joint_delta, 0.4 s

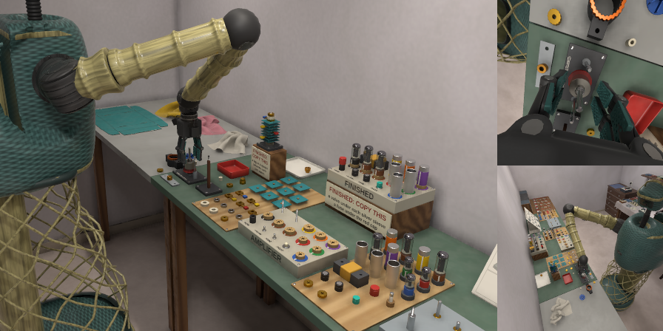R joints 114 29 46 128 88 52 1, 534 -70 85, -1 0 -100, 100 0 -1, 54. Torso joints 697. Base. Camera -321 -1737 819, 52 77 -38, 83 -55 2

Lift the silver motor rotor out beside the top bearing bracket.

R480492489492474487513500 B500500500
